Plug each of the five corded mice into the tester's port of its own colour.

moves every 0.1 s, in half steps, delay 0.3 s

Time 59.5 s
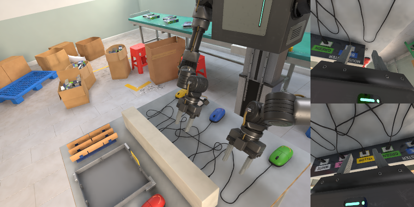C536 R512656410461588473556500417060e532625497 L551656351460588474555500417060e634597341

hold
hold
hold
hold
hold
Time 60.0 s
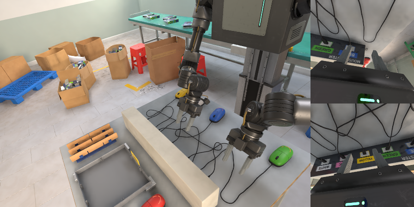C536 R512656410461588474556500417060e533625497 L551656351460588474555500417060e634597341

hold
R500500500
hold
hold
hold
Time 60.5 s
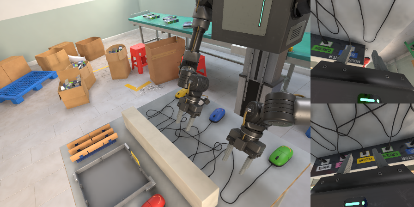C536 R512656410461588474556500417060e533625497 L551656351460588474555500417060e634597341

done
